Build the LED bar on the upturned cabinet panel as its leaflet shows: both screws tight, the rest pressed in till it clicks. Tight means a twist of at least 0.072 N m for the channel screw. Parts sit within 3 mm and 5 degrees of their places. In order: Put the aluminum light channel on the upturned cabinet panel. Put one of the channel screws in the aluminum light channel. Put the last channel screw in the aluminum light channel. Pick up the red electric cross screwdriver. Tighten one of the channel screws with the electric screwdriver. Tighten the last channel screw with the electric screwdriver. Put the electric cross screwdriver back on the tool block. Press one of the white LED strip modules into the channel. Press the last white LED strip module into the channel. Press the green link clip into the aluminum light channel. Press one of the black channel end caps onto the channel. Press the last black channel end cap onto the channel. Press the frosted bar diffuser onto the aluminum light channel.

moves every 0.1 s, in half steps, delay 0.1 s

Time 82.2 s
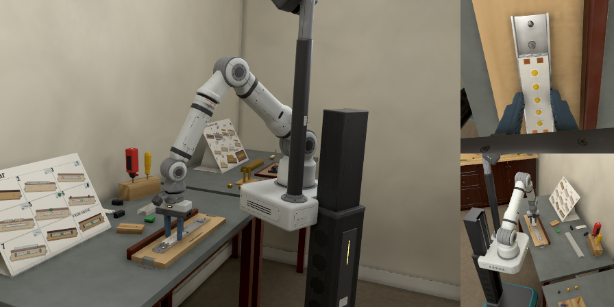C511 R457639577500600501408500540033e500503603

R500522500
hold
R500512500
R500504500
R500502500
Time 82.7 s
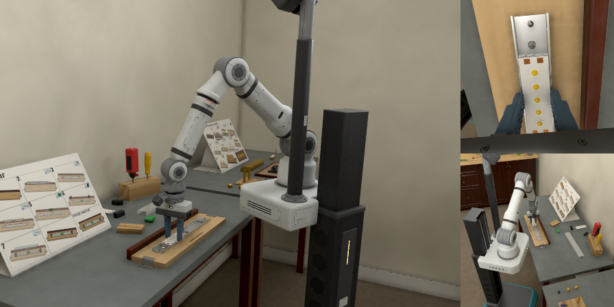C511 R457640577500600501408500540033e500503603

hold
hold
R500502500499500498510
hold
hold
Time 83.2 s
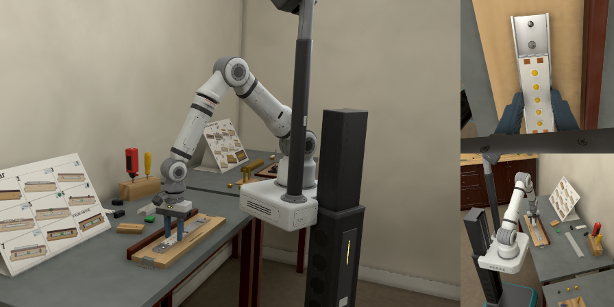C511 R457640577500600500408500540039e500503603

hold
R499494503
R501484502
R501484502498500501479
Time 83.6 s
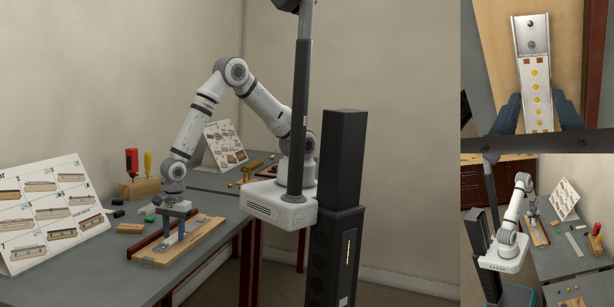C511 R457639578501600500408500540043e500503603

R501492502
hold
hold
hold
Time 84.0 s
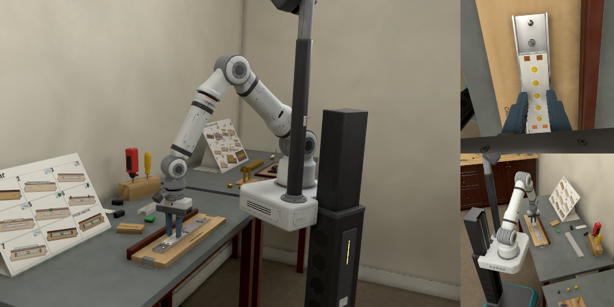C511 R457638578500600500408501539022e501501604

hold
R500504500
R500512500
R500518500
R500520500
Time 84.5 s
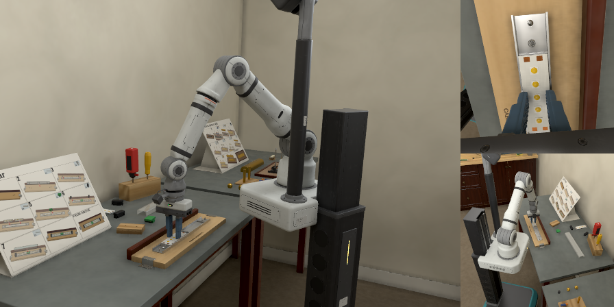C511 R457639578500600500408500539022e500502604

R500522500
hold
hold
R500500500
